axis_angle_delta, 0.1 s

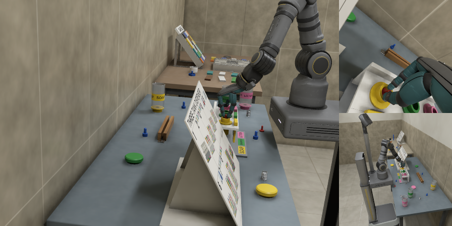R 381 175 134, 0 0 -100, 90 -43 0, 3, tips 12 25 105, 14 44 106, 5 36 57. Base. Camera 528 1551 539, 3 -96 -29, -100 -5 6

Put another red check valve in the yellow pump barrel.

position: 0.0 0.0 1.4; gripper: 1.6; thumb: 0.0 -0.8 -0.1; index: -0.2 1.4 -0.1; middle: 0.0 0.0 0.3
